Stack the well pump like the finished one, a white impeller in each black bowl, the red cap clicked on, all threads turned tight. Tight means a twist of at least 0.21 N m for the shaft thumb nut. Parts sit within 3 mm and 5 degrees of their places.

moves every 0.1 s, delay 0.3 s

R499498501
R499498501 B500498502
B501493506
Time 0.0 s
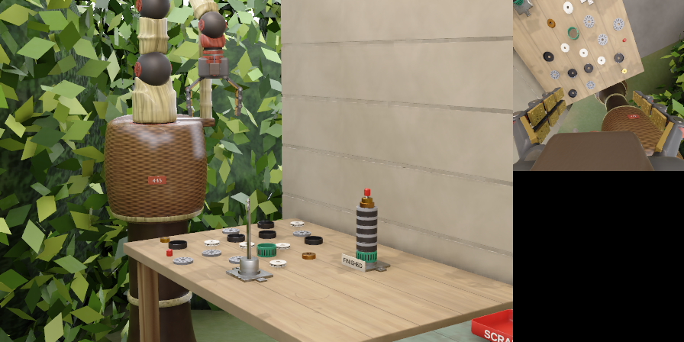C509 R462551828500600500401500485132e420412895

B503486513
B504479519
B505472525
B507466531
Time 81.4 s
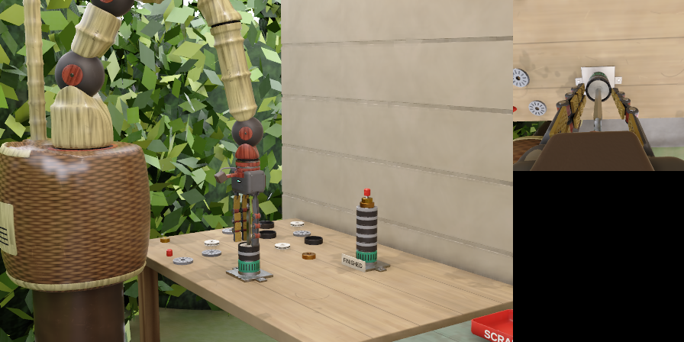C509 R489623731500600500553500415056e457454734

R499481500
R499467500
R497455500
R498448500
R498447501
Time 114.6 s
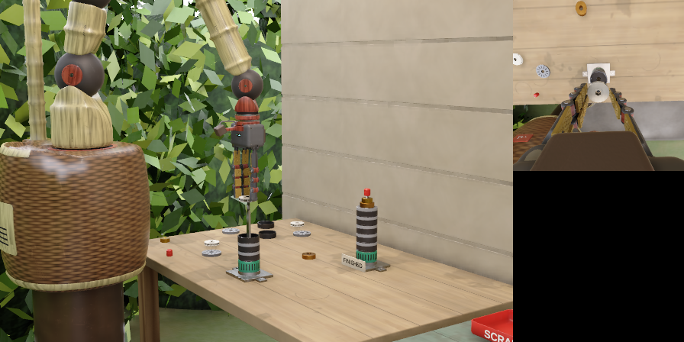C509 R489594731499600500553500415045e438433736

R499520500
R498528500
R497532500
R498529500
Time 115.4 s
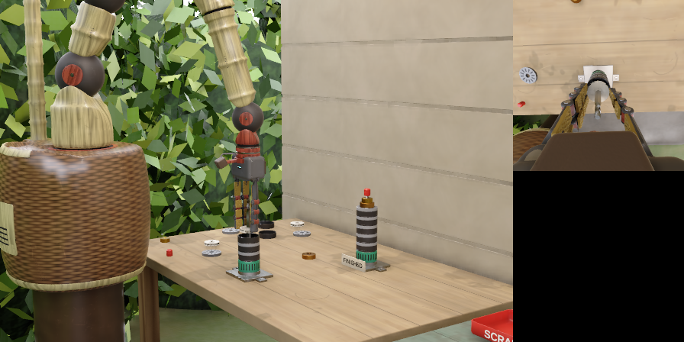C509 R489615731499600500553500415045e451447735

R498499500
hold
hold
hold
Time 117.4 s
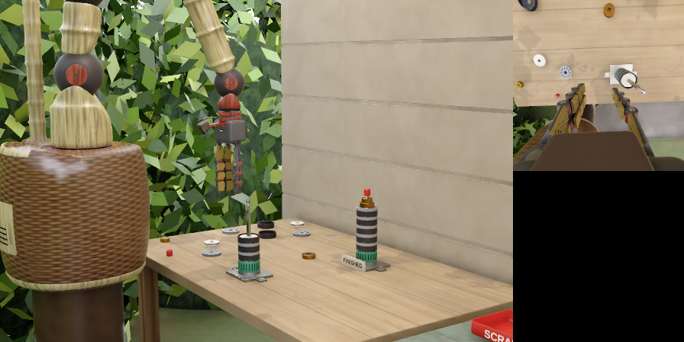C509 R476594756500600499553499415056e431429749

R480541533
R481542532
R482542530
R485541525
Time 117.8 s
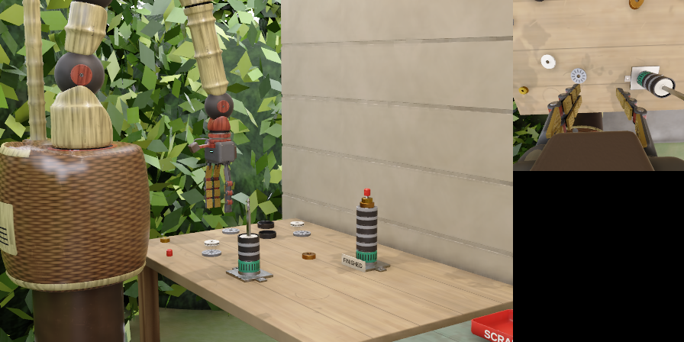C509 R468610772500600499553499415074e439439761

R488538518
R493529510
R497518503
R499508500
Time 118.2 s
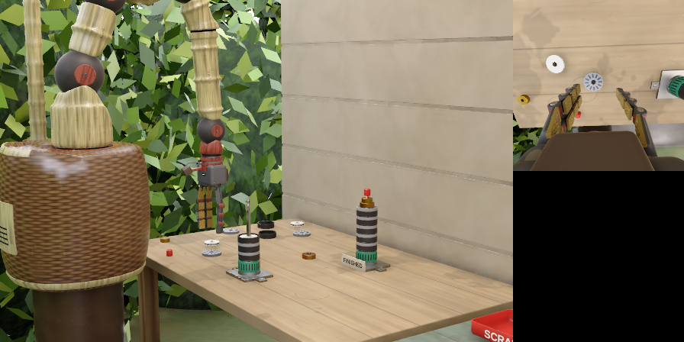C509 R462628784500600499553500415074e446454775

Re525502514
Re524500514
Re525499514
Re525499514
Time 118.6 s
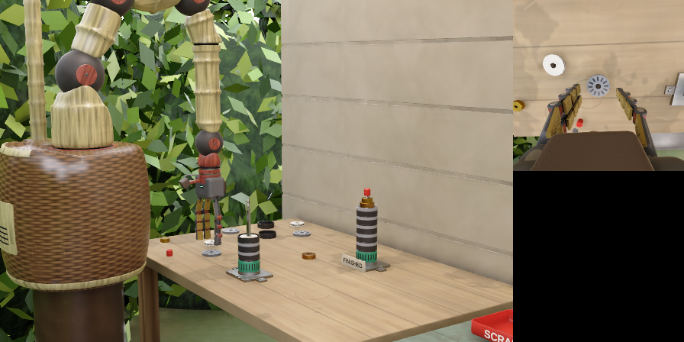C509 R461636786500600500553500415074e449463780

Re525499514
Re525499514
Re525499514
R500498498
R500499498
R500499498
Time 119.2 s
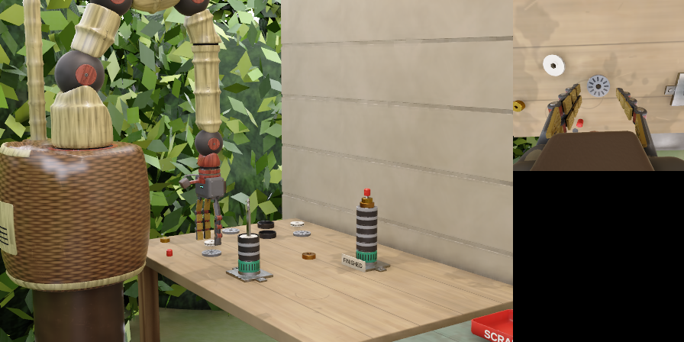C509 R461636786500600500553500415074e449463780

Re526499514
Re525499514
Re526499515
hold
hold
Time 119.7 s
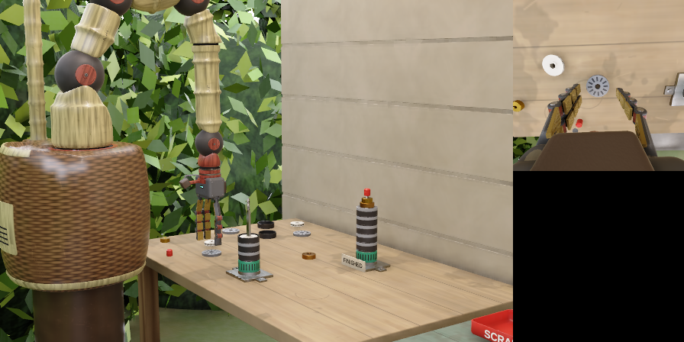C509 R461636786500600500553500415074e449463779

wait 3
R500504500
R500511500500499500500
R499515500500497500500
R500516500
R499512499500498500500
R499507499
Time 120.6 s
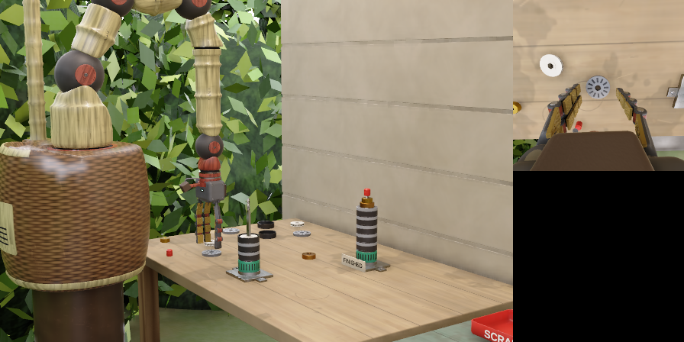C509 R461639786500600500554500416074e450465780

hold
hold
R500498499501500499478
Re497502498
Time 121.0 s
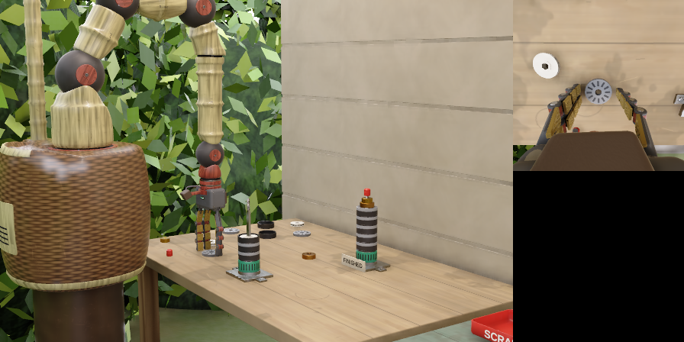C509 R461644786500600500556500417074e452471782

R500499499500500500500
Re498502498
hold
hold
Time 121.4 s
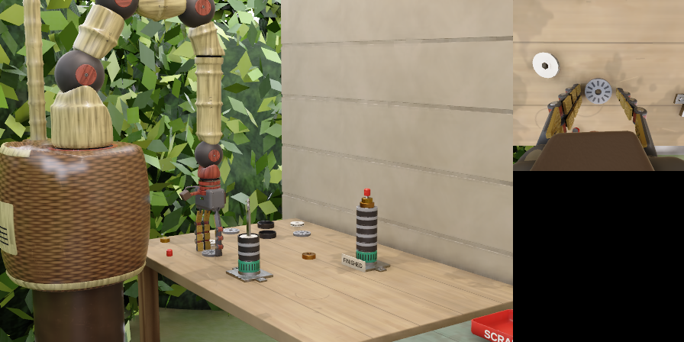C509 R461644786500600500556500417074e452471781

hold
hold
hold
hold
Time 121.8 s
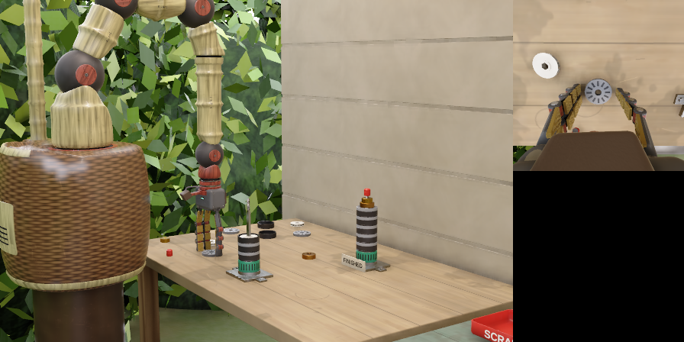C509 R461644786500600500556500417071e452471781

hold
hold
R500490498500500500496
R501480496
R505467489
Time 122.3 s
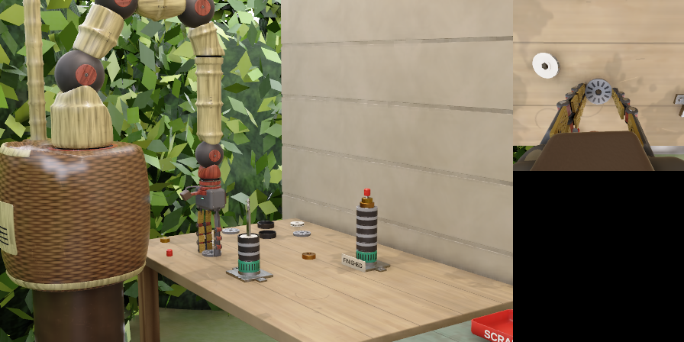C509 R461644786500600500556500417055e452471781

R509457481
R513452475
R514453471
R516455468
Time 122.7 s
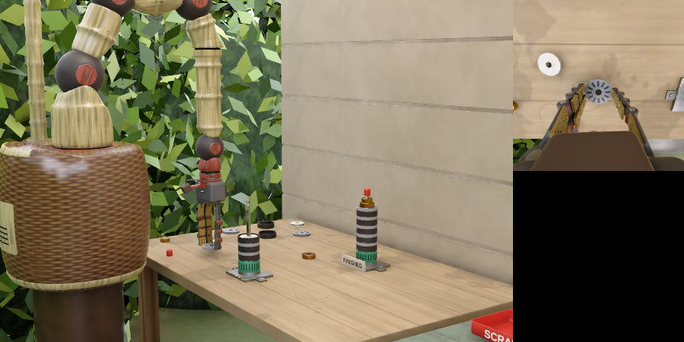C509 R462637784500600500556500417055e449464778

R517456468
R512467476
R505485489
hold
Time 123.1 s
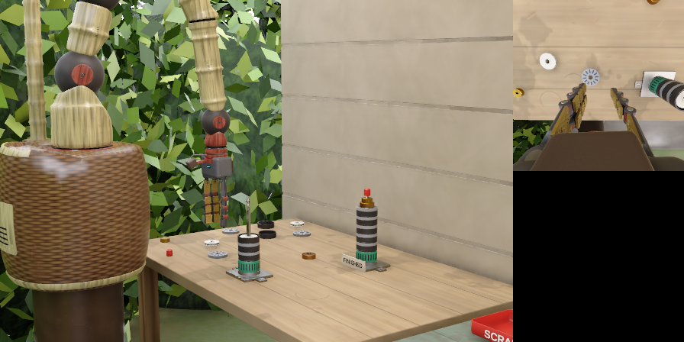C509 R468617773501600501556500417051e443447764

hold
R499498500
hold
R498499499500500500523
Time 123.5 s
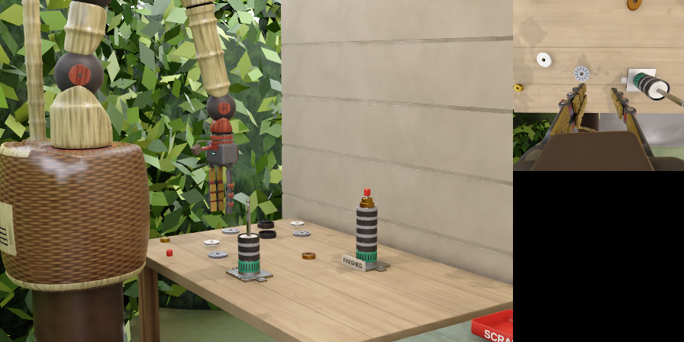C509 R471609766500600500556500417051e440441758

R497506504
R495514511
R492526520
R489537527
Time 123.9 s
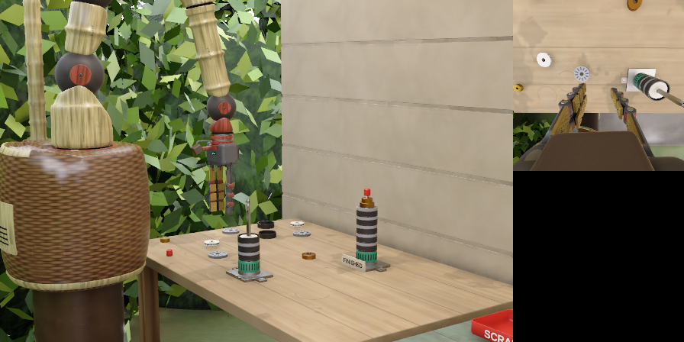C509 R471609767500600500556500417051e440440758

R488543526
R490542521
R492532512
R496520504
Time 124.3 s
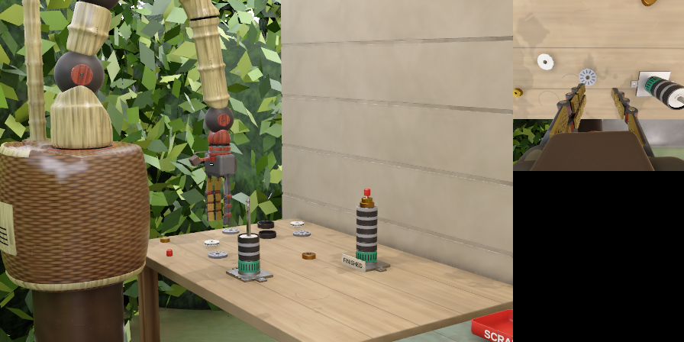C509 R468620774500600499556500417058e445450766

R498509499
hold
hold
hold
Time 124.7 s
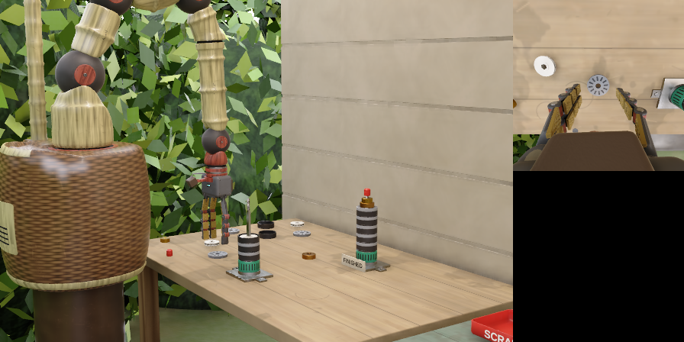C509 R466635781500600499556500417074e451462774

hold
hold
hold
hold
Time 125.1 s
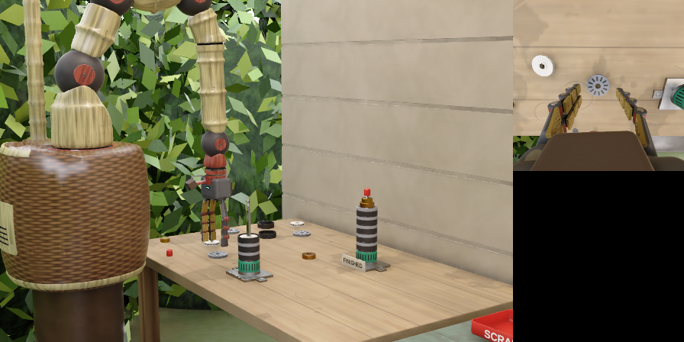C509 R466636781500600500556500417074e451463774

hold
R500504500500498500500
R501511501500496500500
R500516501501495500500
R500516500501495499500
R499513499
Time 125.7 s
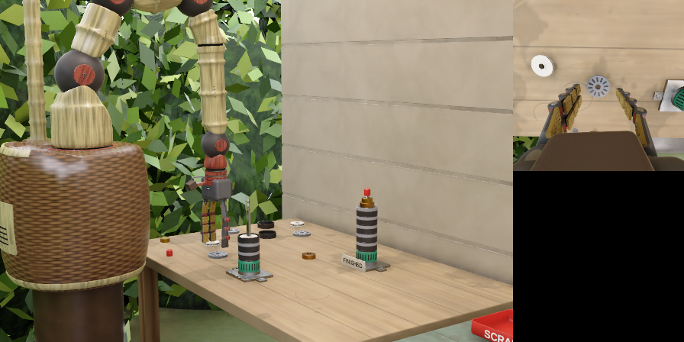C509 R466637781500600500558500419074e451464775

R500507499
R499502499
Re483506491
hold
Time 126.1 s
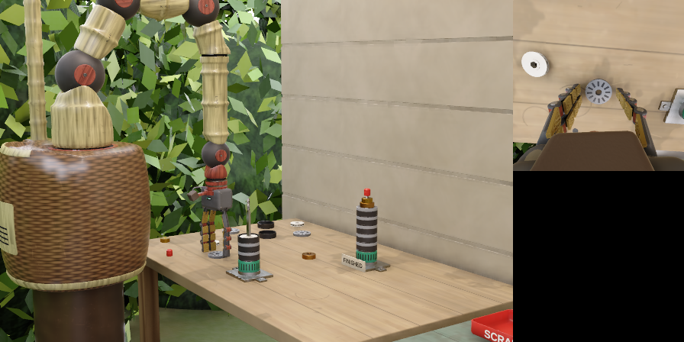C509 R466644781500600500562500422074e455470776

R500498500500500500478
hold
hold
hold
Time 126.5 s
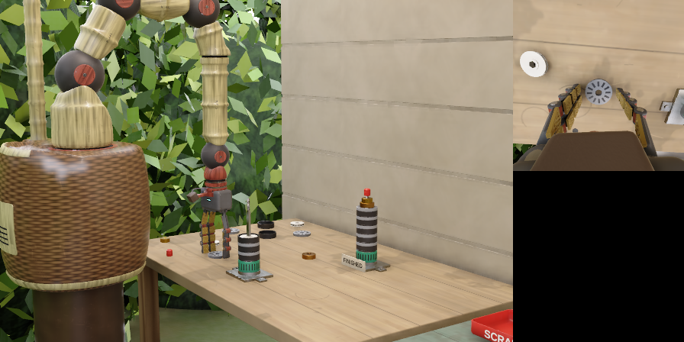C509 R466644781501600500562500422074e455471777

hold
hold
hold
hold
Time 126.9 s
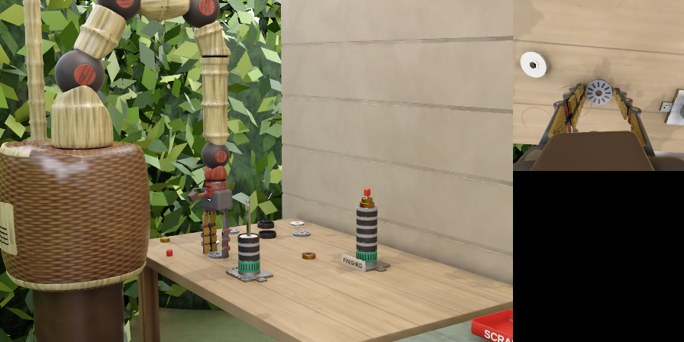C509 R466644782500600500562500422058e455471777

R500499499500500500496
hold
hold
R499499499
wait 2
R500491498
R501481496
R503468491
R506458485
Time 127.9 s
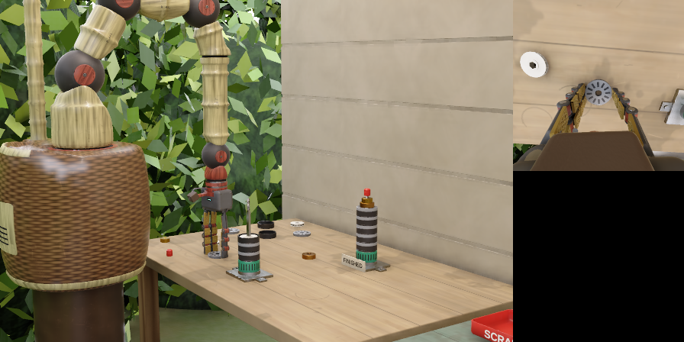C509 R466644781500600500562500422055e455471777

R509452479
R511452475
R512453473
R514454472
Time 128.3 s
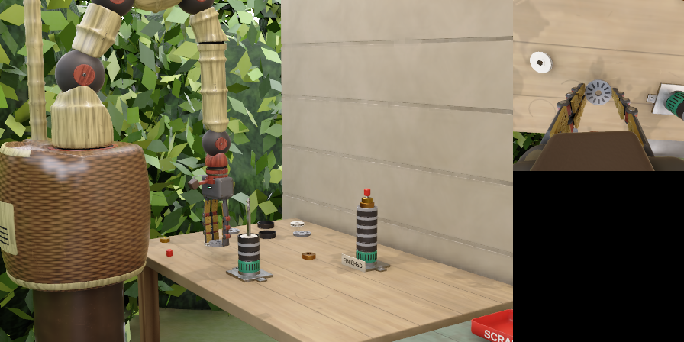C509 R468632778501600500562500422055e451460771

R514455472
R514456471
R515459467
R516463463
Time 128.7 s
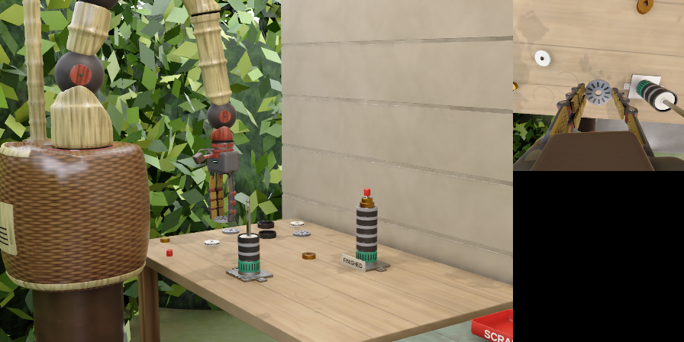C509 R473612767501600501562500422055e443443759

R519469459
R521476456
R520485458
R517491463
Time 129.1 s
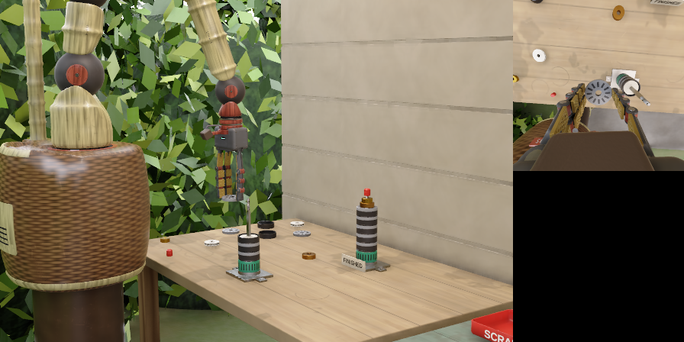C509 R479595753501600501562500422055e434432748

R512495473
R507497483
R502499493
hold
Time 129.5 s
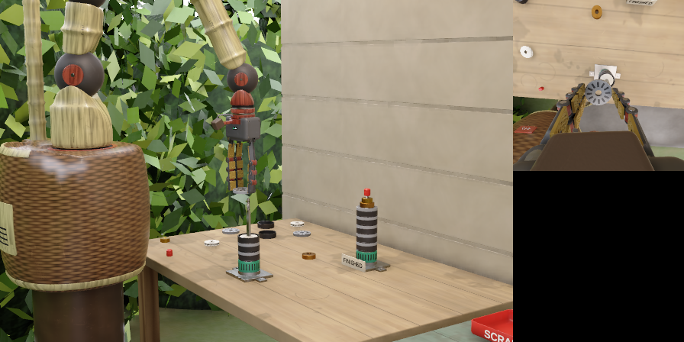C509 R487588736500600501562501422055e433429739

R499498500
hold
hold
hold
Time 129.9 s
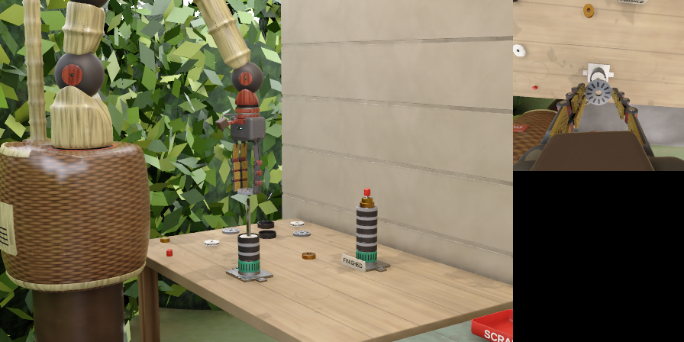C509 R490588731500600500562500422055e434430737

R498499501
R498498502
hold
hold
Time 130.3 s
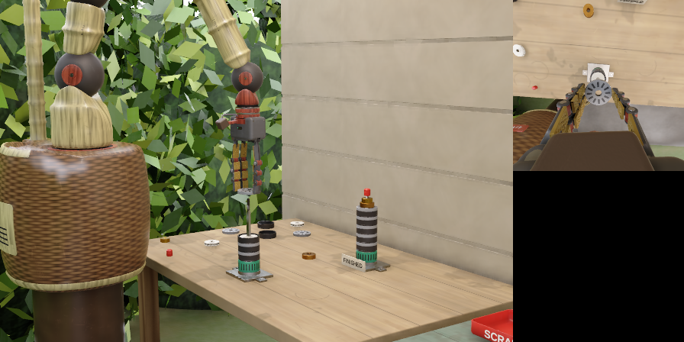C509 R490588731500600500562500422055e434430736

hold
hold
R498504500
R498509501
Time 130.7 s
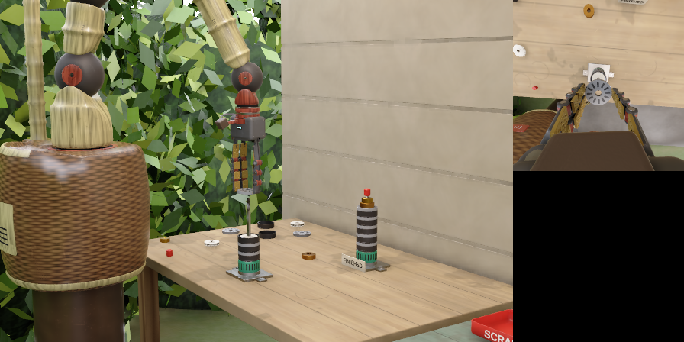C509 R490588732500600500562500422055e434430737

R498513501
R499514500
R498517500
R498517500
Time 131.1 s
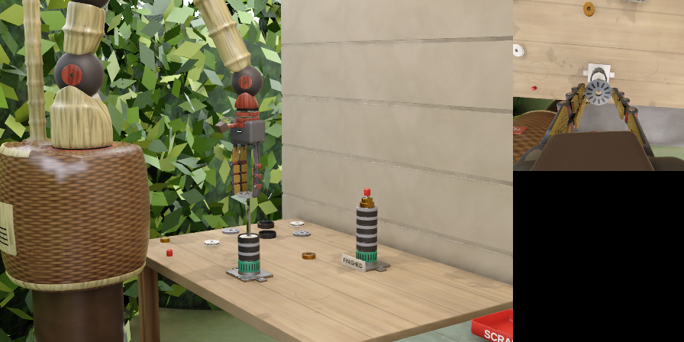C509 R489591732500600500562500422055e436431737

R498515501
R498514501
R498519500
R498527500
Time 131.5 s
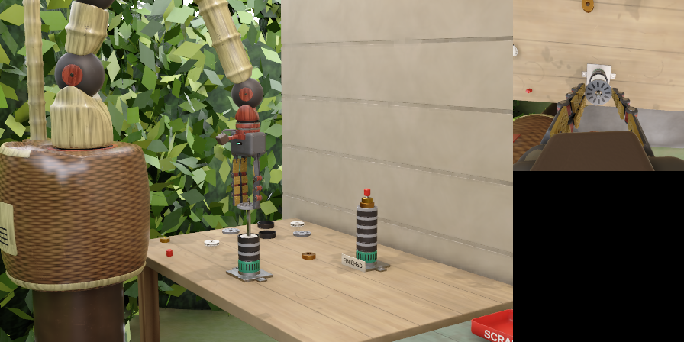C509 R489599732500600500562500422055e441436736

R499529500
R499526500
R498518500
R498510500501500500512
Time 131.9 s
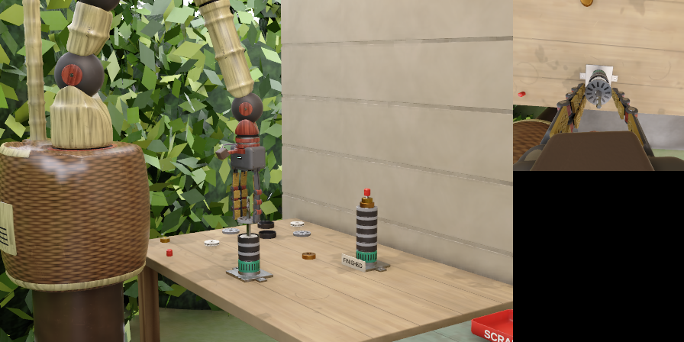C509 R489609732500600500562500422055e447442736

R498503501
hold
hold
R499498500
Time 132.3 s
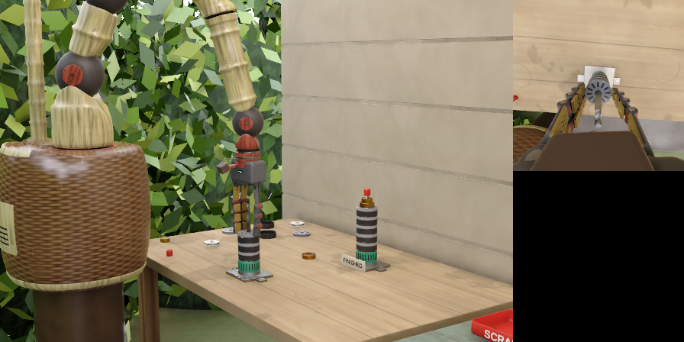C509 R489617732500600501562501422055e453449735

hold
hold
hold
R499490500
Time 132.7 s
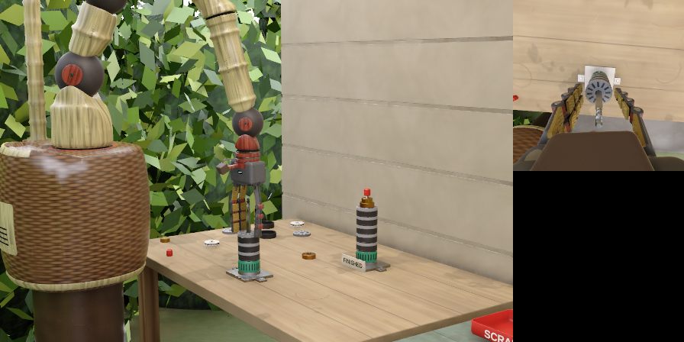C509 R489617732500600501562501422067e453450735

R499479500
R499463500
R498452501
R499449505
R500455510
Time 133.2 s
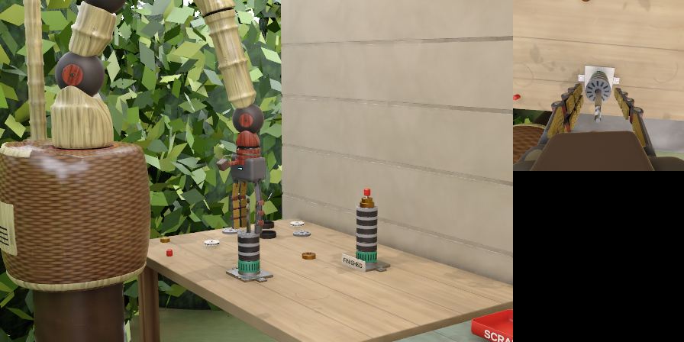C509 R490613732500600501562501422067e450446735

R501471522
R504487534
R505504545
R505513551
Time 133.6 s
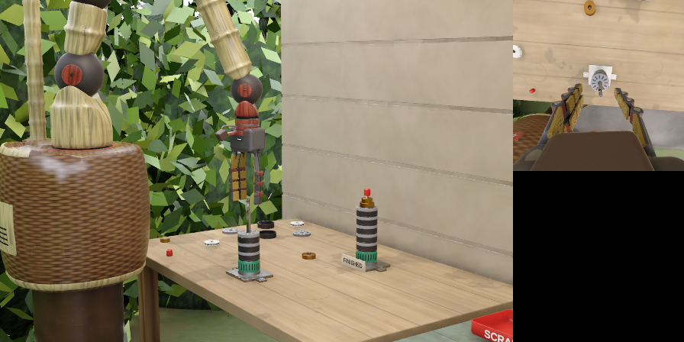C509 R489593733501600501562500422067e438433737

R504517553500499500500
R504517553
R504517552
R504518552501500499507
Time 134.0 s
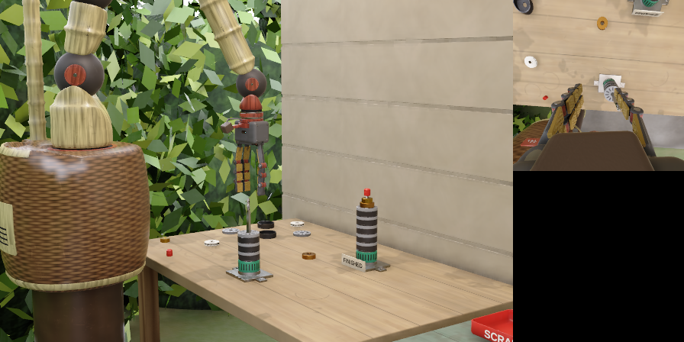C509 R492593751500600500562500422067e439434747

R504518553
R505518553
R505518553
R505518552
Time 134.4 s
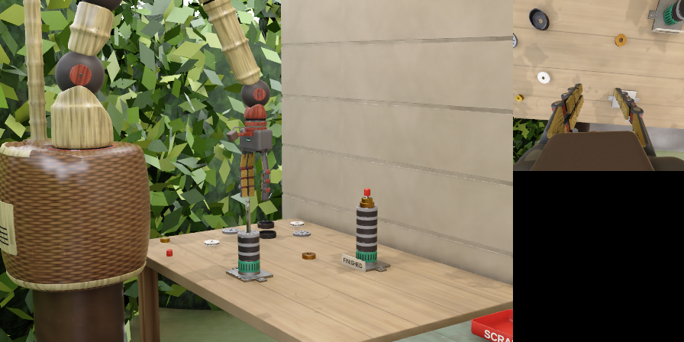C509 R495601774500600499563499422067e445441760

R505518552
R506517552
R506518552
R505518552
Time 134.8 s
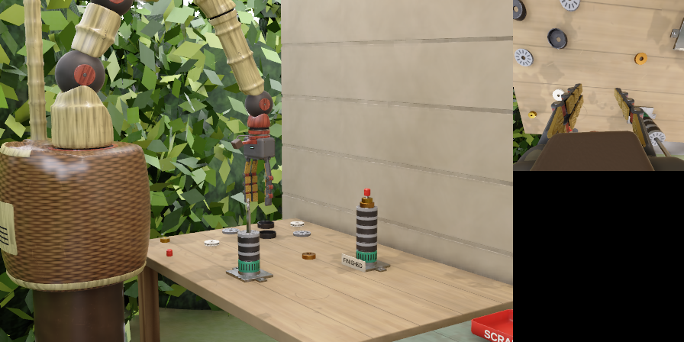C509 R498610797500600499563499422069e449450775

R506520551
R506523548
R504527540
R503527531
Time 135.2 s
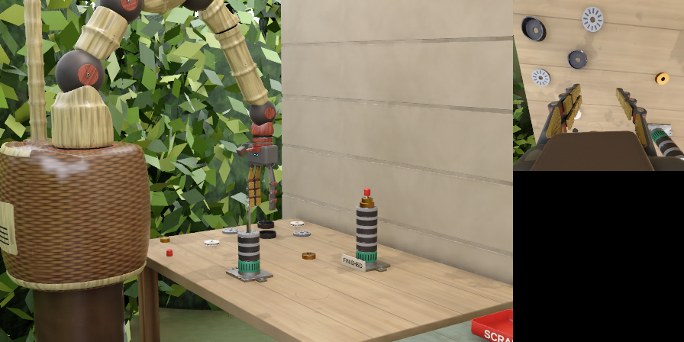C509 R500618819500600499563499422074e452460789

R502523517
R501515506
R500507500
hold
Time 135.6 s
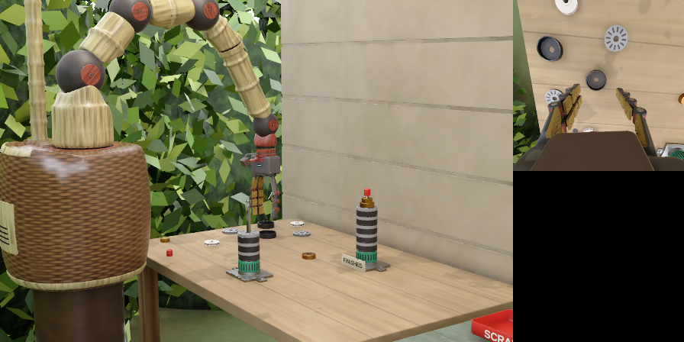C509 R503629838500600499563499422074e454474800

hold
R500498499
hold
hold
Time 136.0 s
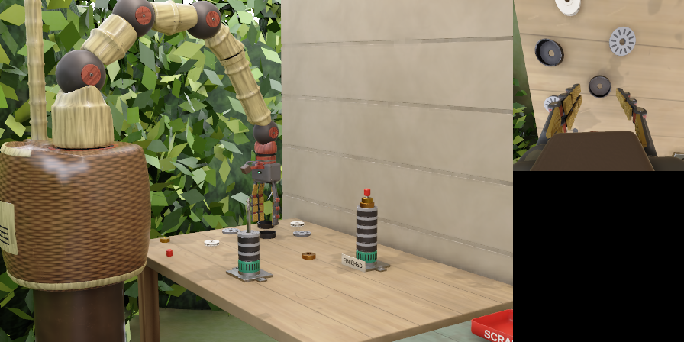C509 R503634840500600500563500422074e455478802

hold
hold
R500498497
hold
hold
